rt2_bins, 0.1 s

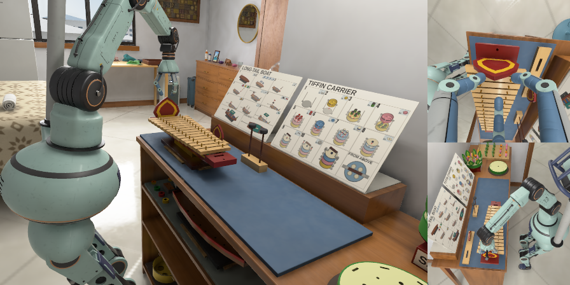R 401 339 222, 0 -10 -99, 91 -42 4, 53, tips 0 -35 147, 29 16 146, -30 18 147. Base. Camera -130 -968 501, 49 80 -34, 87 -50 7

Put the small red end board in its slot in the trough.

0 137 118 126 129 129 149 159 128 128 128 128 128 128 128 128 128 128 128 128
